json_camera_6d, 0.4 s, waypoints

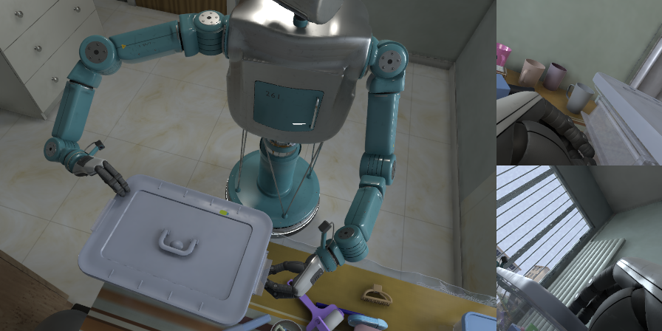R -324 65 923, 68 72 14, 42 -24 -88, 25, tips 15 25 124, 21 65 126, 4 66 125. L 44 271 873, -93 3 36, 19 -81 55, 0, tips 16 -40 123, 21 -54 124, 4 -55 124. Camera 1752, 3 -56 -83
{"right": {"position": [-0.324, 0.065, 0.923], "rotation": [0.596, -0.655, 0.464, 0.423, -0.235, -0.875], "gripper": 0.025, "thumb": [0.015, 0.025, 0.124], "index": [0.021, 0.065, 0.126], "middle": [0.004, 0.066, 0.125]}, "left": {"position": [0.044, 0.271, 0.873], "rotation": [-0.311, -0.585, -0.749, 0.193, -0.811, 0.553], "gripper": 0.000, "thumb": [0.016, -0.040, 0.123], "index": [0.021, -0.054, 0.124], "middle": [0.004, -0.055, 0.124]}}

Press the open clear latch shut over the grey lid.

{"right": {"position": [-0.324, 0.066, 0.923], "rotation": [0.604, -0.650, 0.461, 0.422, -0.231, -0.877], "gripper": 0.018, "thumb": [0.015, 0.033, 0.125], "index": [0.021, 0.068, 0.125], "middle": [0.004, 0.065, 0.125]}, "left": {"position": [0.034, 0.271, 0.877], "rotation": [-0.311, -0.585, -0.749, 0.193, -0.811, 0.553], "gripper": 0.002, "thumb": [0.015, -0.037, 0.124], "index": [0.021, -0.056, 0.125], "middle": [0.004, -0.055, 0.125]}}
